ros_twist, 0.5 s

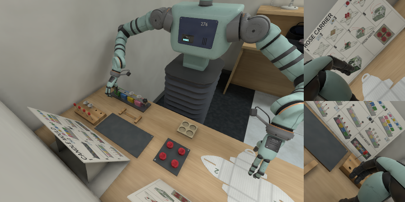R 384 -377 903, 5 -1 -100, 100 -3 5, 40, tips 12 13 105, 20 66 105, 5 65 105. L 450 400 982, 0 0 -100, -100 0 0, 81, tips 13 10 103, 18 -89 104, 3 -89 105. Base. Camera 813 236 1467, -60 -43 -67, -56 83 -3

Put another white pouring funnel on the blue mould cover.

right_twist: {linear: {x: 0.177, y: -0.149, z: -0.045}, angular: {x: 0.00, y: 0.08, z: 0.00}}
right_gripper: {position: 0.040}
right_thumb: {thumb_x: 0.000, thumb_y: 0.000, thumb_z: 0.000}
right_index: {index_x: 0.000, index_y: 0.000, index_z: 0.000}
right_middle: {middle_x: 0.000, middle_y: 0.000, middle_z: 0.000}
left_twist: {linear: {x: 0.000, y: 0.000, z: 0.000}, angular: {x: 0.00, y: 0.00, z: 0.00}}
left_gripper: {position: 0.081}
left_thumb: {thumb_x: 0.000, thumb_y: 0.000, thumb_z: 0.000}
left_index: {index_x: 0.000, index_y: 0.000, index_z: 0.000}
left_middle: {middle_x: 0.000, middle_y: 0.000, middle_z: 0.000}
cmd_vel: {linear: {x: 0.000, y: 0.000}, angular: {z: 0.000}}
